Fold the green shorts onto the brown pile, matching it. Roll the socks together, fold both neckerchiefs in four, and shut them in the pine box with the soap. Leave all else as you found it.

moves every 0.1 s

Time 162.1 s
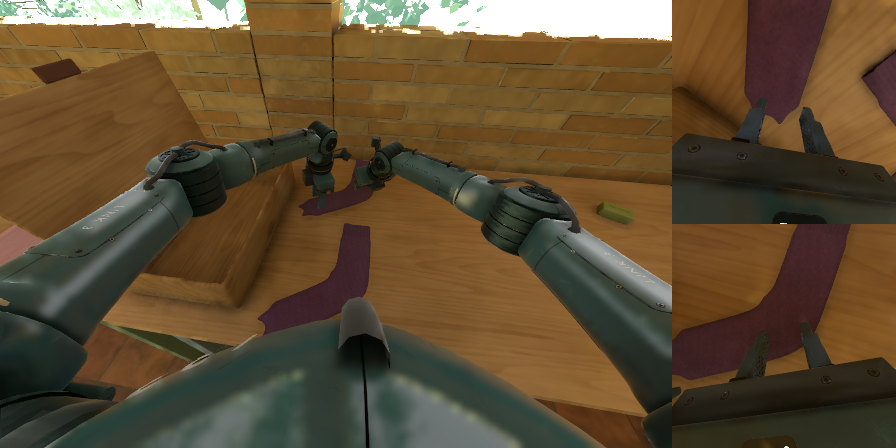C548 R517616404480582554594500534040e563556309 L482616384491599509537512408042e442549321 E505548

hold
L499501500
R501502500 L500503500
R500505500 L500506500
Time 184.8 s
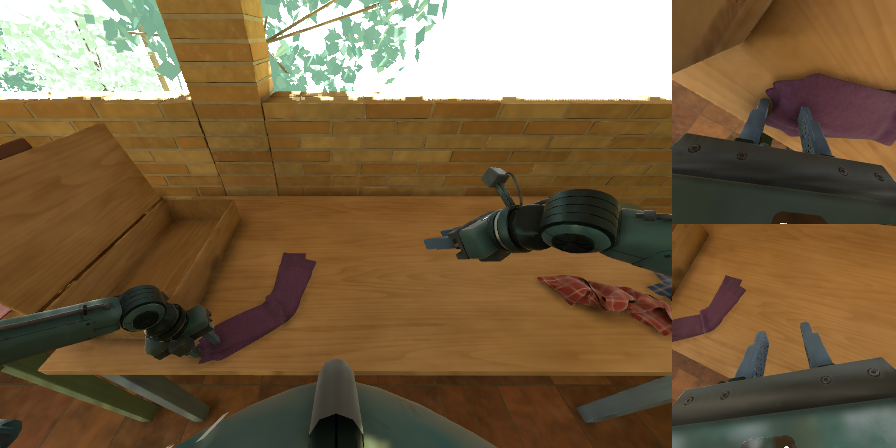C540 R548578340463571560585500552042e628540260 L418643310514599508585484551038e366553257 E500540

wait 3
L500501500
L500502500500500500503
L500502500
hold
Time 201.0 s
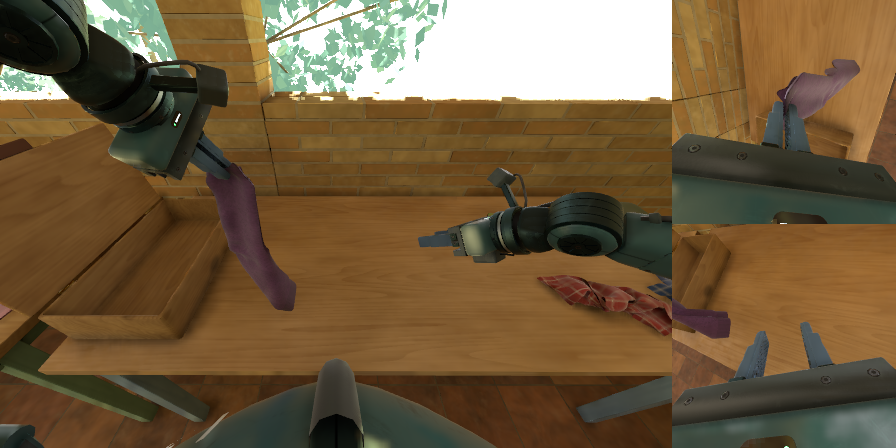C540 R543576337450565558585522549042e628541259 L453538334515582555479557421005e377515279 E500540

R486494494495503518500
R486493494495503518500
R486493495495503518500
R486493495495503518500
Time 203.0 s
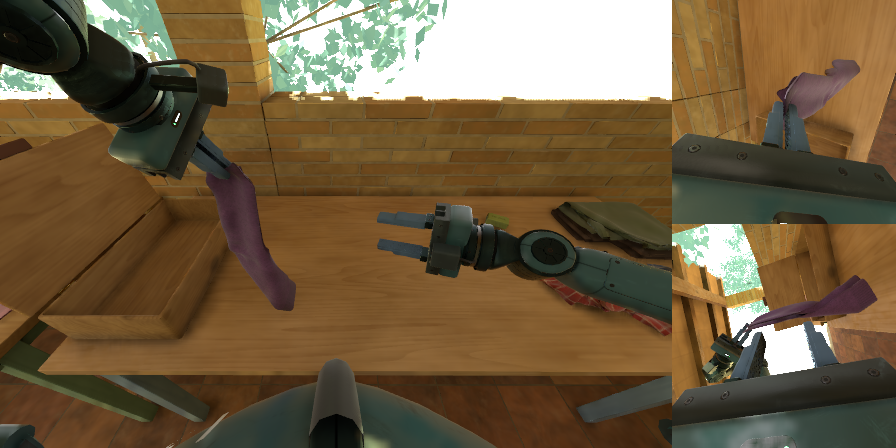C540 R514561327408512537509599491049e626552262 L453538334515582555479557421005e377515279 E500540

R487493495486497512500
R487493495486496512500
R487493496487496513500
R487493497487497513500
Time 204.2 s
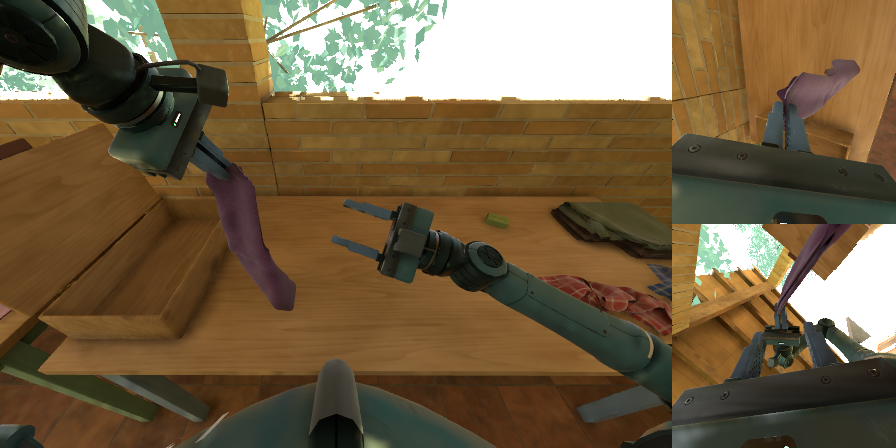C540 R496551323406477525466568434049e611579269 L453538334515582555479557421005e377515279 E500540

R484493500486496509500e484514509 L500500500
R484494501484496507500e489503514
R483495502483496505500e492495518
R482496503483495504500e492493520
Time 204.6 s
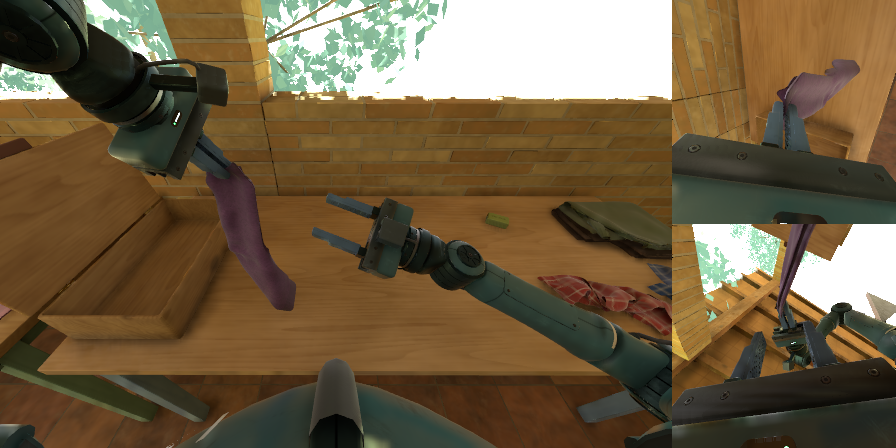C540 R489549323407474525465546418049e605582275 L453538334515582555479557421005e377515279 E500540

R481495505483495504500e490492521
R481495506483496505500e489492521
R481494506483496505500e488491521
R481495507483496504500e487491521
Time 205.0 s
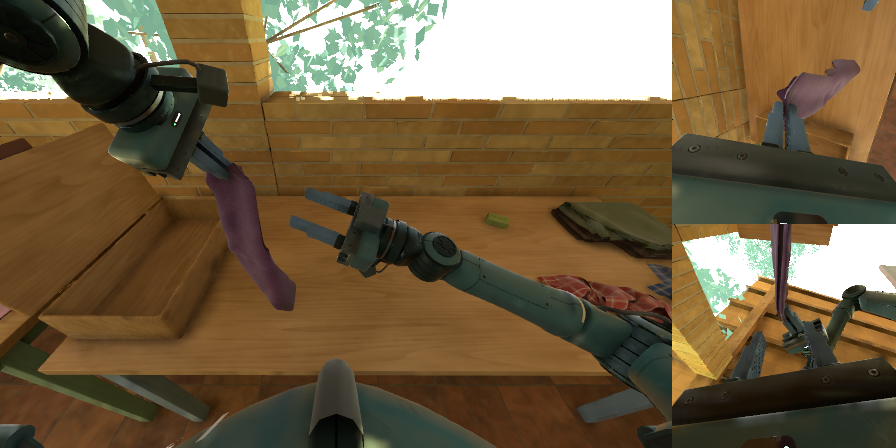C540 R480546326407474525469521407049e601579284 L453538334515582555479557421005e377515279 E500540

R482495507484496504500
R484496506486496504500
R488498504490497503500
R492498503493498502500
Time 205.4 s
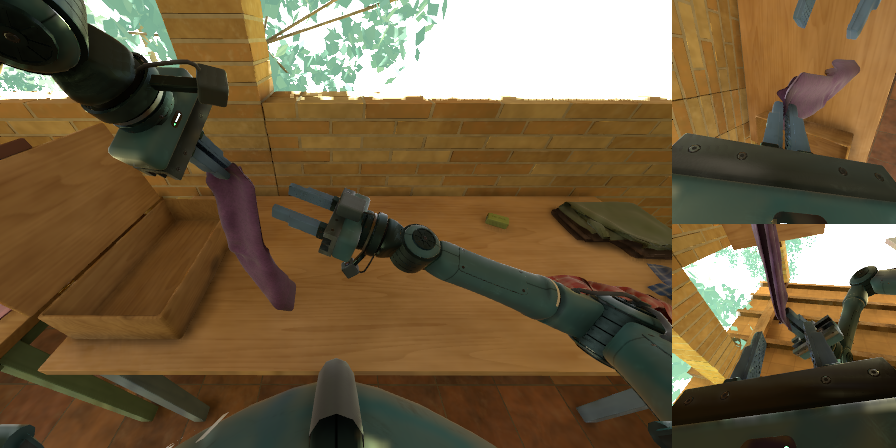C540 R474545328407474525474503404049e595577290 L453538334515582555479557421005e377515279 E500540

R496499501
R499500501499500500500
hold
R500500500
hold
L503500499
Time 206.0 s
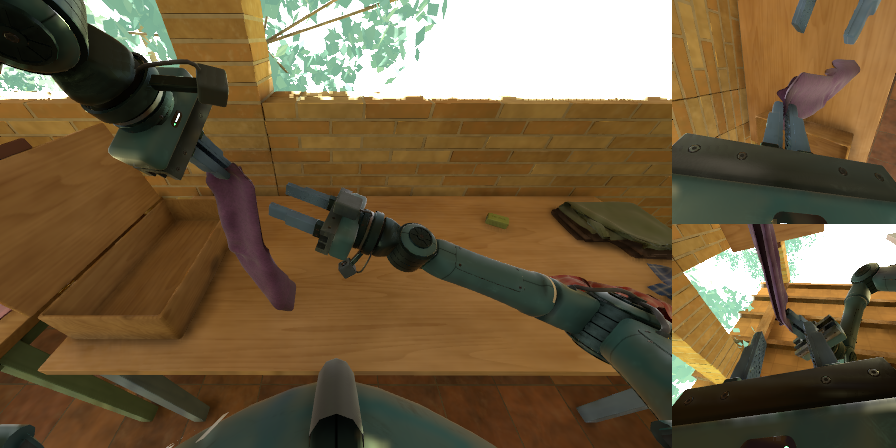C540 R473545328407474525474500403049e594576291 L453538334515582555479557421005e377515279 E500540

L506500498
L510500497
L514501496
L517501495
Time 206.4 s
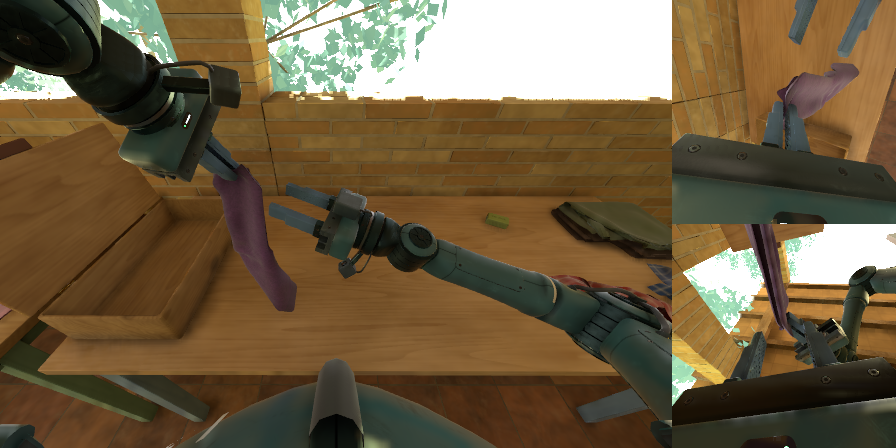C540 R473545328407474525474501403049e594576292 L457538333515582555479557421005e380514281 E500540

L518501494
L519501493
L519501494
L520501494
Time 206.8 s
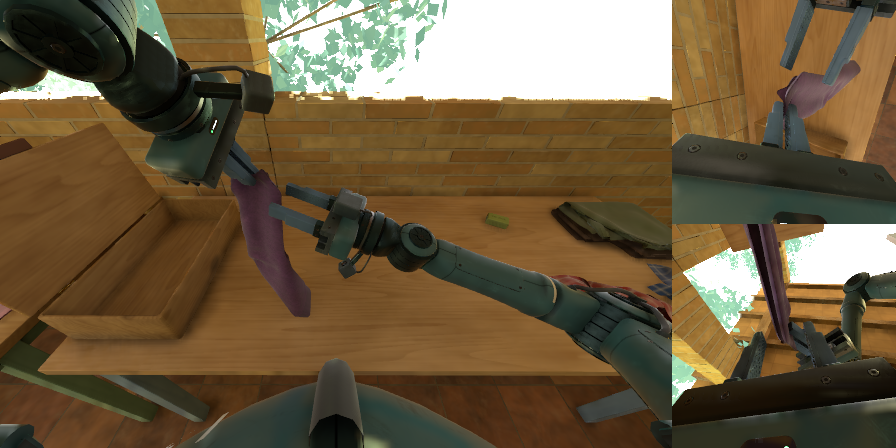C540 R473545328407474525474501403049e594576292 L465539330515582555479557421005e385511286 E500540

L519501494
L519501494
L519501494
L517500494
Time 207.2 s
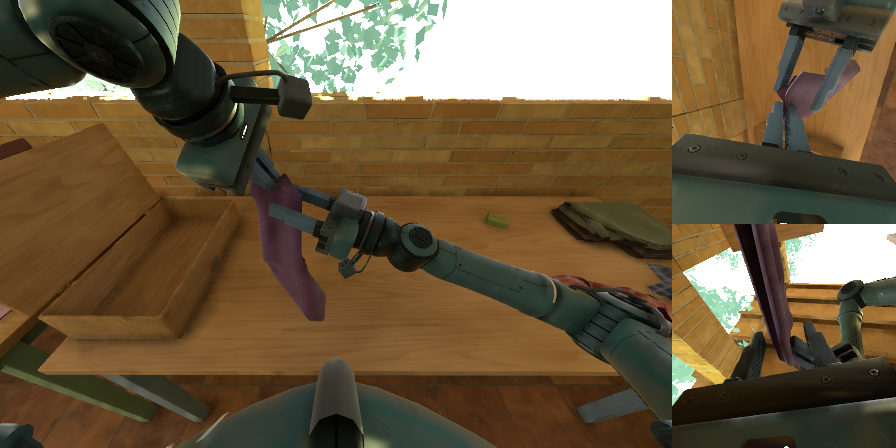C540 R473545328407474525474501403049e594576291 L473539328515582555479557421005e391508291 E500540

L515500495
L511501496
L508501498
L504500499
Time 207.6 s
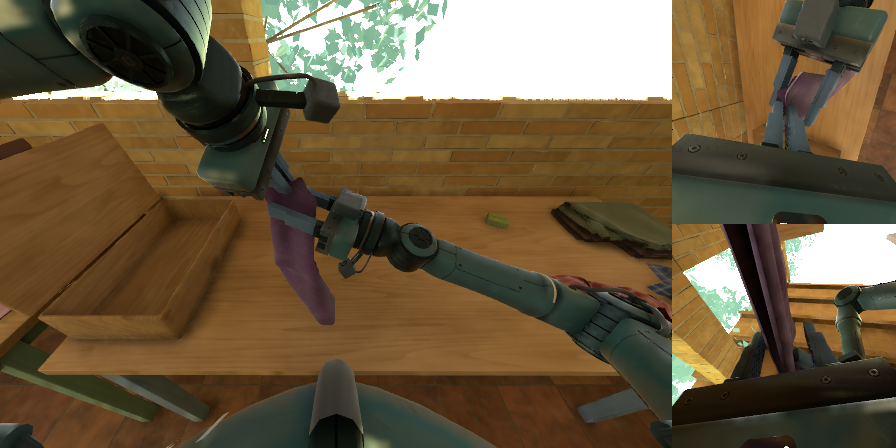C540 R473545328407474525474501403049e594576291 L478539326515582555479557421005e396506293 E500540

hold
hold
hold
hold
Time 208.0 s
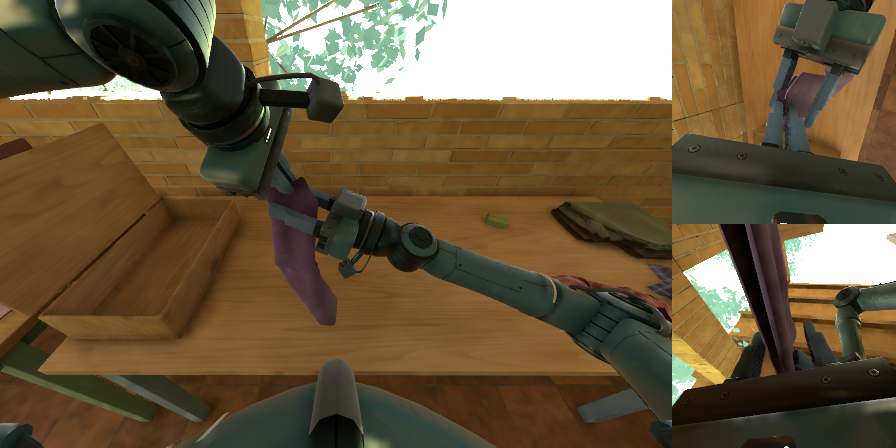C540 R473545328407474525474501403049e594576291 L478539326515582555479557421005e396506294 E500540

hold
hold
hold
hold
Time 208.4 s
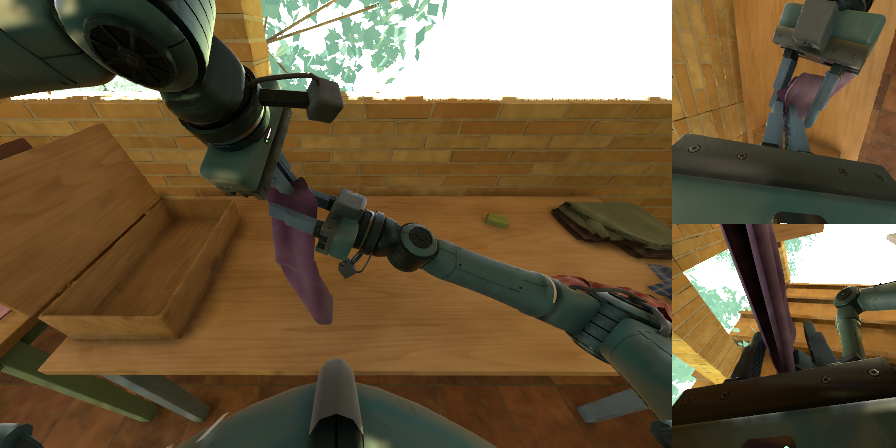C540 R473545328407474525474501403049e594576291 L478539326515582555479557421005e396506294 E500540

hold
hold
hold
hold
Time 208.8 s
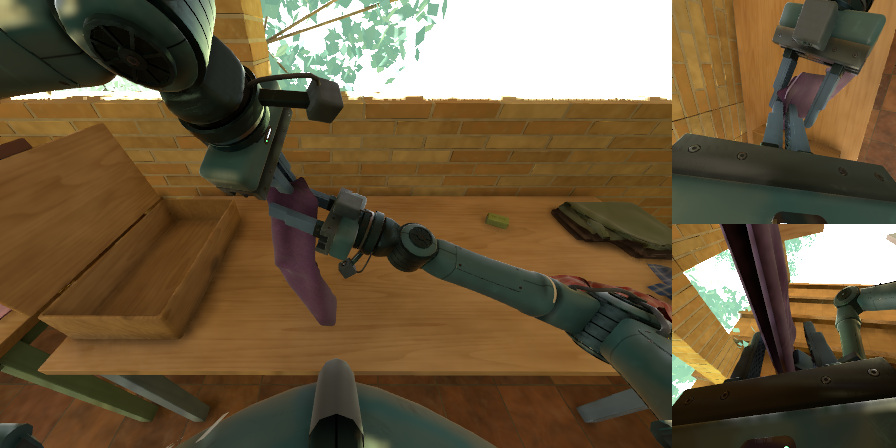C540 R473545328407474525474501403049e594576291 L478539326515582555479557421005e396506294 E500540

hold
hold
hold
hold
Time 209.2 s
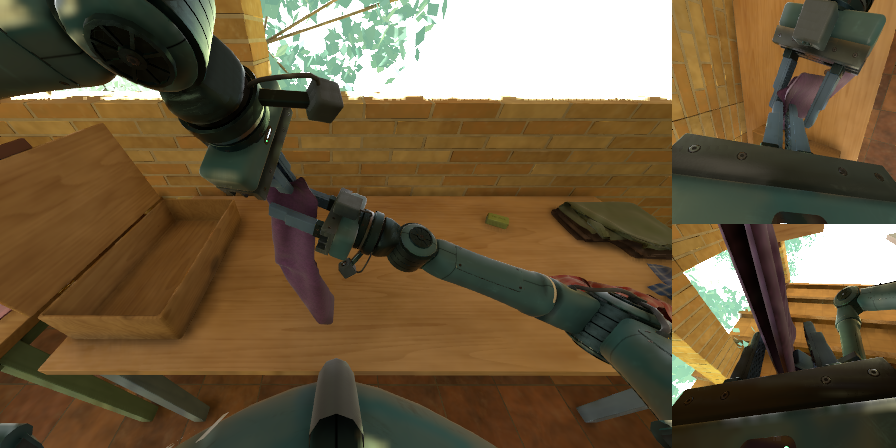C540 R473545328407474525474501403049e594576291 L478539326515582555479557421005e396506294 E500540

hold
hold
hold
hold
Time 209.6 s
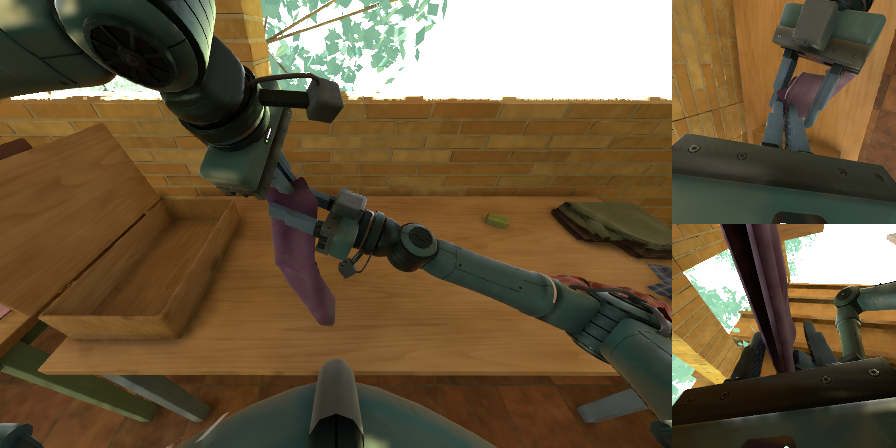C540 R473545328407474525474501403049e594576291 L478539326515582555479557421005e396506294 E500540

hold
L499500501
L497501502
L496501502
L496501502
